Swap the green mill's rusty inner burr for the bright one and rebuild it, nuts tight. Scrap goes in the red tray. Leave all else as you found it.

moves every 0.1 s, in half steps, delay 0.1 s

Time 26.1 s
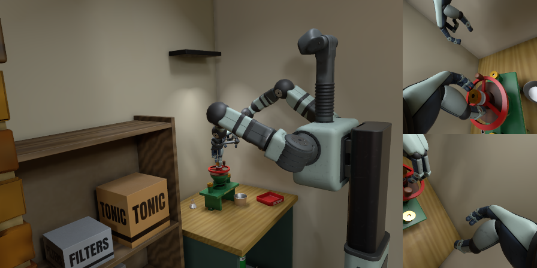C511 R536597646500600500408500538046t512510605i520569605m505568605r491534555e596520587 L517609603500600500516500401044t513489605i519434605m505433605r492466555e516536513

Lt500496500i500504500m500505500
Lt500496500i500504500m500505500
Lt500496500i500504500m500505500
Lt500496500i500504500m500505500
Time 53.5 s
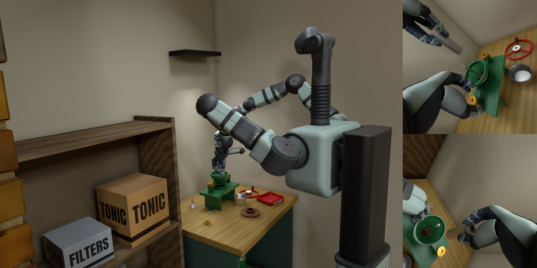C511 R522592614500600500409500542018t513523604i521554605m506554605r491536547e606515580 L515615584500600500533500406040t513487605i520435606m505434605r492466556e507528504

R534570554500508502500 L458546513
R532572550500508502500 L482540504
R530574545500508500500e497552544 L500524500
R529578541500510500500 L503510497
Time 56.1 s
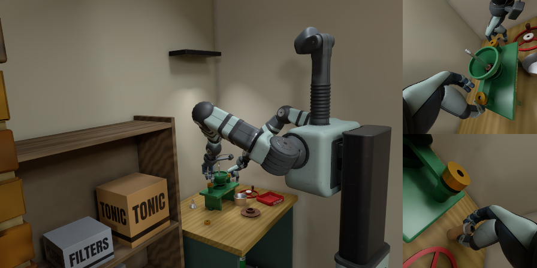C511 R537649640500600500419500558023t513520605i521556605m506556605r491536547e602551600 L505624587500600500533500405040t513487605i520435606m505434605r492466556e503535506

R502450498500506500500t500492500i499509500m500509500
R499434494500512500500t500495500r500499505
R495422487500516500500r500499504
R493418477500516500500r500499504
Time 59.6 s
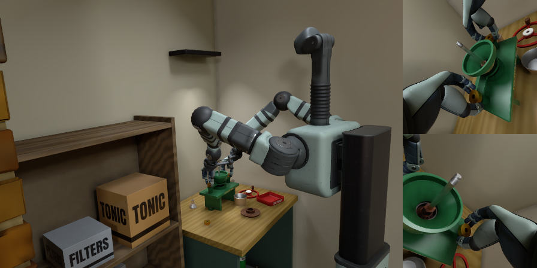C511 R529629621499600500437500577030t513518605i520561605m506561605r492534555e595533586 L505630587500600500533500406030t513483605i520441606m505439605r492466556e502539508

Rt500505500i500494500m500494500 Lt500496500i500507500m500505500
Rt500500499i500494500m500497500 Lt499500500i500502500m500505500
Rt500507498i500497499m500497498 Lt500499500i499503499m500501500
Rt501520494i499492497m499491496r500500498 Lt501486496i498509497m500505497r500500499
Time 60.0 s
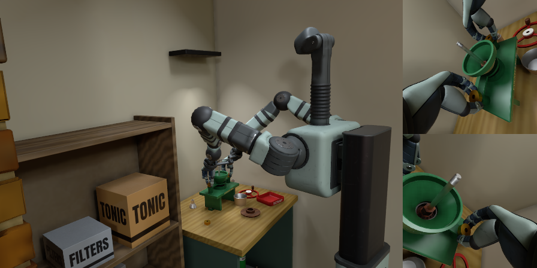C511 R529629621499600500437500577023t513520605i520555606m506556606r492534555e595533586 L505630588500600500533500406024t513481605i521445606m505445606r492466556e502539508

Rt503532488i498487495m499486494 Lt503473491i498514495m500511495r500500497
Rt504534485i497485494m499485493r500500497 Lt504465485i497519493m499515493
R502498500502498500500i497484494m499485493 L502498498500498500500t504467486
R500498500500486500500m499484493r500500498 L502498500500484500500t503474491i497515495m500512495r500500498
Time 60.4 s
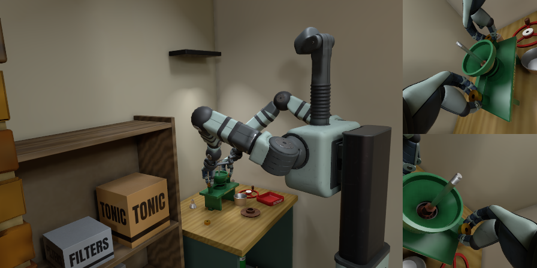C511 R529630620500600500436500577019t513523604i520555605m505555605r492534553e595533586 L505630587500600500533500406019t512478604i521446606m504445605r492466553e502539508

R502498502500468500500r500500498 L500498500500468500500t504474490i497516494r500500498
R502498502500448500500r500500498e532506532 L500498500500448502500t504475491i497515494r500500498
R502498500500434500500 L502496500500434502500t504476492i497514495m500511496r500500498
R500498500500428502500t500532485i498483494r500501498 L502496500500428502500r500500498
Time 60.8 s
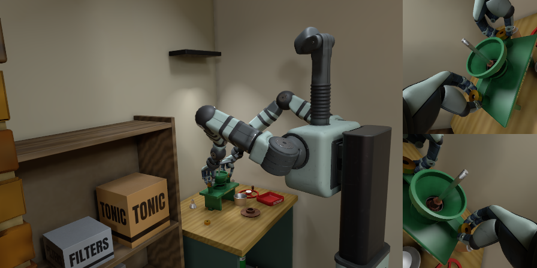C511 R529630620500600500417500556019t515523604i519555605m503554605r492534550e599533590 L505630587500600500559500419020t512478604i521447606m506445605r492466551e506539512

R500498500500426502500 L500496500502426502500r500500498
R500498500500432500500 L500496500502432500500t504473490i497516495m499513495r500499498
R500498500500442500500m501486494r500501498 L500496500502442500500t505470488i497517494m499514494
R500498500500464500500 L502496498500464502500t506467485i497518492m499515492
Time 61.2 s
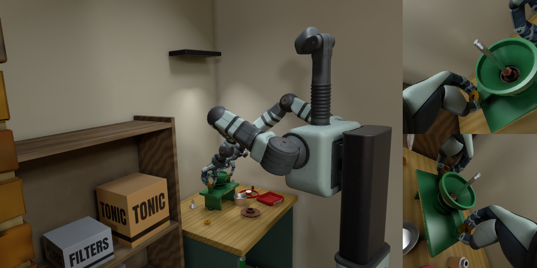C511 R529630621500600500400500507019t515523604i519555605m503553605r491535549e604537596 L505630587500600500591500459020t512479604i520447606m505446605r492466548e516541524

L502496498i497518492r500499499
Rt499532485r500501499
hold
Rt498525490i499487496m500489495 L500496500t503475491i498515495m500511495
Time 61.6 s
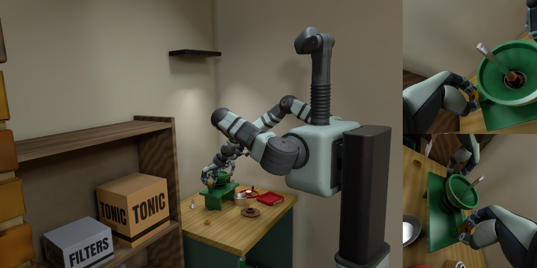C511 R529629621500600500400500496019t515523604i519555605m504554605r491536547e604539597 L505631587499600500595500469019t513478604i519446606m505446605r492465547e520543528

Rt500509498i500495499m500496499 L497496507t501491498i500505499m500504499
Rt501500500i500501500m500500499r500499500 L494496511500500498500t499500500i501500500m500499500
R500500498499500496500t501499500m500501500 L488498519501500494500t500499500i500498500
R500502498500502490500i499501500 L481500525498502490500t501498499m500498500
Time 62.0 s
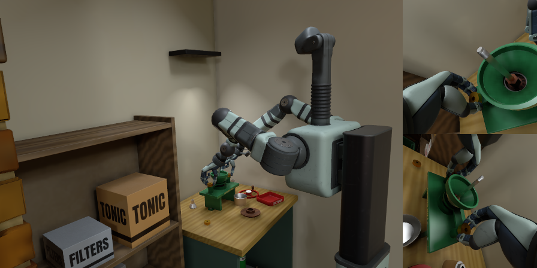C511 R529629621500600500400500496022t515521605i520557606m504555605r491536547e604539597 L504630589501600499595499469024t511483605i520448605m505446605r492465547e520543529

R500502498499510488500t500500499i499501500 L473502518495512489500t502497499i500497500m500498500
R498502498499516488500t500498500i499503500m500502500 L470502511495526489500t501497499i500496500m500496500
R485502497501518485500t499493500i500506500m500507500r500499503 L469502501495532489500t499500499i500492500m500493500r500501503
R475500497501518487500t498489500i500510500m500510500r500499504 L474502493494532491500t497504499i500490500m500491500r500501504e466508477
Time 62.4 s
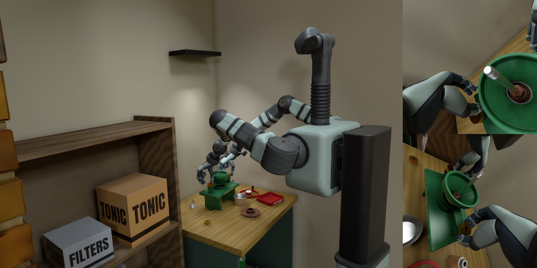C511 R529630621509600499401509504026t515520604i519560606m504557605r491535547e601538595 L500631594509600496590490457029t516484605i520443606m505443605r492465547e518545527

R477500505501520494500t497487500i501511500m501511500r500500506 L480502484495532495500t494508499i500489499m500489500r500502505e465504473
R481500516500520498500t498490499m501509500r500499505 L485502477497534497500t491511500i500491500m500491500r500501505e466496468
R481498518500518500500t498495499i501503500r500500504 L496502474498534498500t488514500i500494500r500500504
R478498511500518500500r500499503 L511504475498534498500t487517500
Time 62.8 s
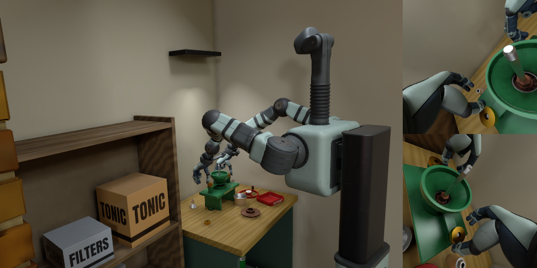C511 R524631625514599497403514519054t512503604i520571606m505569605r492534553e596541592 L496631593510599492577487438038t519482603i520431605m505431605r492467553e511544522

R478494503500520500500t499502500r500500502 L527506482498536498500t489520500
R478494493500518502500t501505500 L534504495500534500500t496519499r500500501
R482496481500510502500t505506501 L530500506500520500500t500511499
R486498472500504500500t509506501 L525500511t505497501
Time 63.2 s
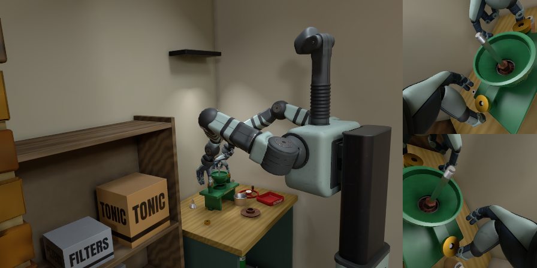C511 R520630626513599496406513531055t504503603i520571606m505571605r492534555e593544591 L500631591508599489561486422058t506500603i520429605m505430605r492466555e508542517

R497500466t512505501 L516500517t506491502
R506500460t517503502 L506498517t506490501
R517500464t521500502 L496494517t505489501
R522502471t523495503 L485496514t503487500
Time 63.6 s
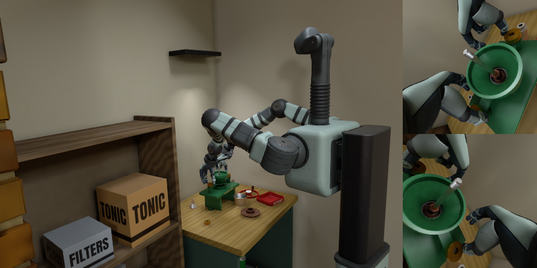C511 R519630623512599496406513532039t499519602i520571606m505571605r492534555e592542589 L504631595508599488559485421058t512500604i520429605m505430605r492466555e511542520

R530506485t522485502 L477496505t500488500
R532508507t513481501 L473498498t497489500
R519500522t505486500 L473500488t493492500
R503500524t503491500 L474502477t491495500
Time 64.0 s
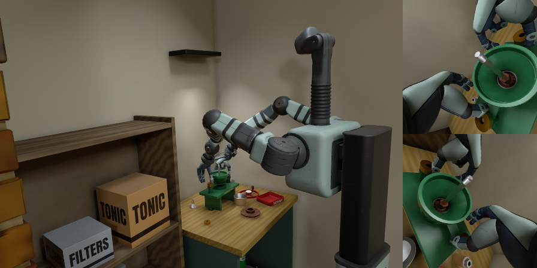C511 R524630621513599495406514532050t525508604i520571606m505571605r492534555e595539590 L500631597508599489560486421046t520488604i520429605m505430605r492466555e512544522

R490500521t500495500 L481502467t489500500
R483498514t496499500 L494502462t490504500
R479496505t492505501 L512502469t492509500
R476494501t490511502 L525502482t496512500
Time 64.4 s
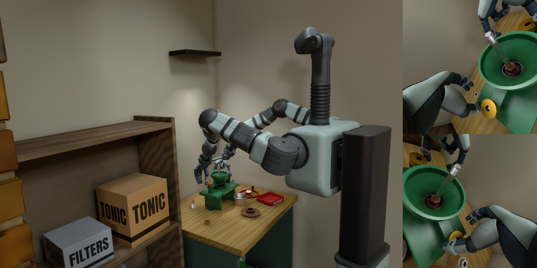C511 R523631625514599495406515532064t530494603i520571606m505571605r492534555e594542591 L497631591508599489560486421039t509481604i520429605m505430605r492466555e509542518

R474496495t489515502 L527502502t500511500
R481498490t486517502 L527502512t503510501
R496498482t486516501 L523502520t507507501
R509498477t487513500 L518498525t509502501
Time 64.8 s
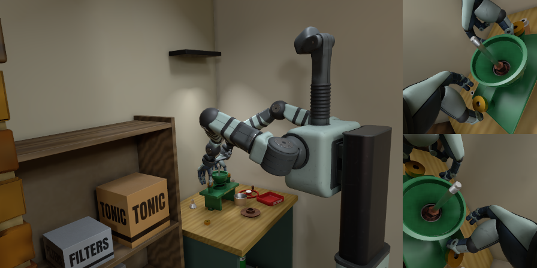C511 R518630622513599495406514532053t523505604i520571606m505571605r492534555e591544589 L502631591508599488560486421054t503496603i520429605m505430605r492466555e509542518

R520496481t487508498 L508496525t512497501
R526498490t490504498 L493496524t511492501
R528500504t491498499 L479498517t506490501
R526502517t491492500 L473498506t501489500
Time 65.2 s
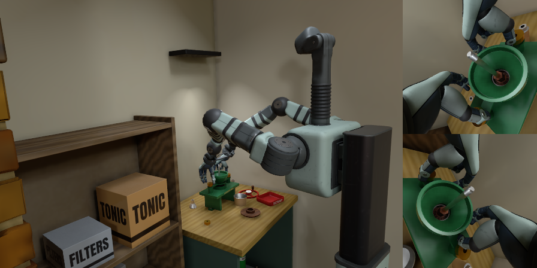C511 R521630619512599495406513532036t514522602i520571606m505571605r492534555e593540589 L502631596509599488559486421058t517500604i520429605m505430605r492466555e512543522

R524502527t490487501 L472498492t497488500
R522502534t488483501 L475500481t495490500
R512502538t484479501 L481502471t491493500
R504502538t480477501 L492504465t488499501
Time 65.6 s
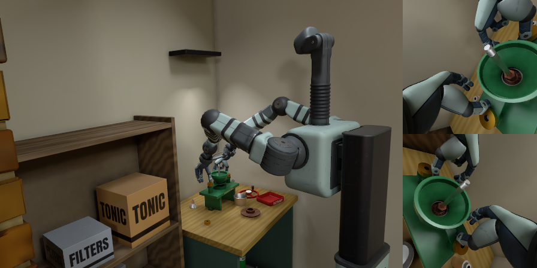C511 R522630621512599494406513532035t523523602i520571606m505571605r492534555e594540590 L497630595509599490560486421043t527485603i520429605m505430605r492466555e511543521

R500504529t477474500 L512504469t487506501
R499504513t477473498 L531504475t485511501
R495500489t487476496 L544502484t489515501e498504498
R491494477t503497500 L544500495t496518501
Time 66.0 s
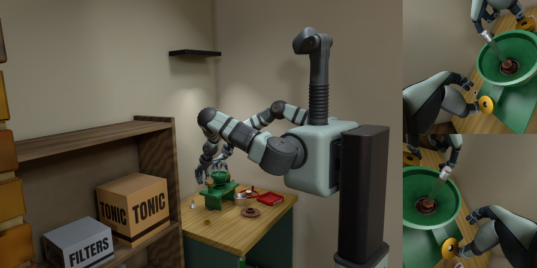C511 R520631626513599495407514533058t500500603i520571606m505571605r492534555e592544590 L499631591508599488560486421037t506479603i520429605m505430605r492466555e508541517

R496496472t512509502 L533498509t504516501
R504500471t518513504 L515498523t508510501
R512504473t521514503 L496500529t507505501
R517506476t523513502 L480500531t507501501
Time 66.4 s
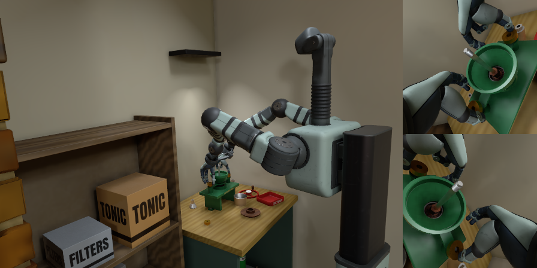C511 R520629622513599496406514532058t497500602i520571606m505571605r492534555e592542589 L505631594508599488559486421057t507499604i520429605m505430605r492466555e510542519

R522506487t523514501 L469500525t505497500
R526508498t519513500 L465500516t502492500
R523510509t514510500 L465498499t498490500
R515510513 L472500484t494490500
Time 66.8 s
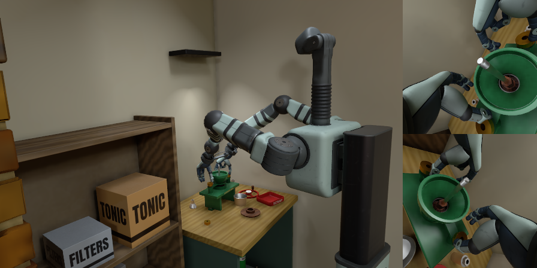C511 R525628621513599496406514532046t517512603i520571606m505571605r492534555e595538589 L499630599509599489560486421058t519500604i520429605m505430605r492466555e513545523

R498510517t504503501 L484502467t492491500
R479510517t502501501 L498502455t491495500
R466510514t498502501 L515502458t493501500
R461508509t495508501 L529504463t494508501
